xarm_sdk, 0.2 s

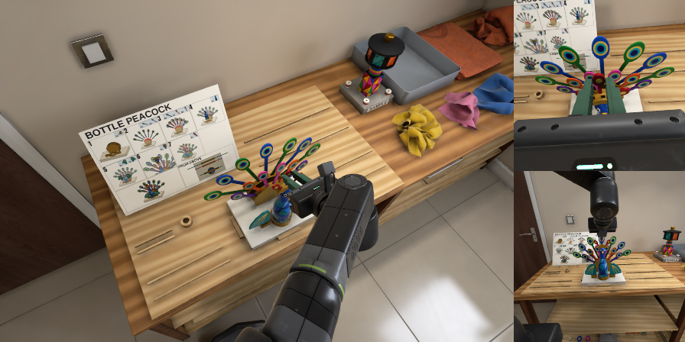R 404 -304 300, 86 1 -50, 1 -100 0, 17. Base. Camera 112 -36 944, 46 -27 -85, -48 -88 2
arm.set_servo_cartesian([404.1, -304.5, 300.4, -179.9, -59.8, 0.6])
arm.set_gripper_position(130)
base.move(0.0, 0.0, 0.0)

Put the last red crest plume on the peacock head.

arm.set_servo_cartesian([401.9, -307.9, 292.8, -180.4, -59.9, -0.1])
arm.set_gripper_position(92)
base.move(0.1, -0.2, 0.0)
